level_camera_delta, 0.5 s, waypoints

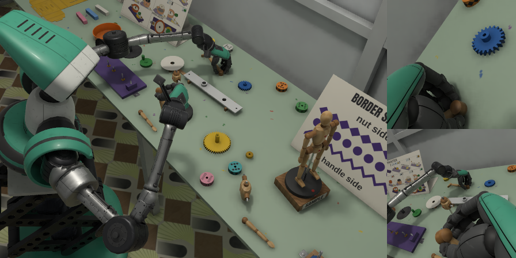R -101 838 920, -60 52 61, 72 2 70, 12, tips 14 31 125, 21 61 126, 5 56 126, -13 52 121, -27 54 109. L 122 1109 1359, 0 100 1, -98 0 -20, 18, tips 15 -28 125, 21 -63 126, 4 -59 125, -12 -58 122, -27 -60 110. Base. Camera 1126, 0 74 67, 100 0 0

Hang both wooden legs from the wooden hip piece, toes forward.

R547539558539525506488t500521493i499486495m500496498r501496498l500501500 L500500500500500500482t501488497i500507498m500505499r500504499l500504499 B500500500
